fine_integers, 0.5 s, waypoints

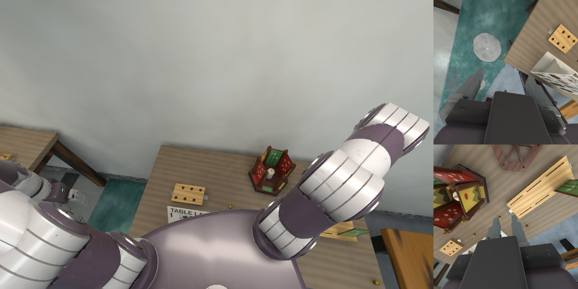R 213 -481 264, 1 0 -100, -76 -64 -1, 26. L 279 419 406, -1 -1 -100, 0 -100 1, 94. Base. Camera 11 -15 1016, 55 -12 -83, -21 -98 0
21335,-48079,26410,-28446,13225,-154,2629,27946,41947,40615,31344,-12,-130,9400,0,0,0

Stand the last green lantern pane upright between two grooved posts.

10576,-57349,24111,-23663,20751,-169,2628,27931,41904,40631,31360,-11,-123,9400,13,9,0
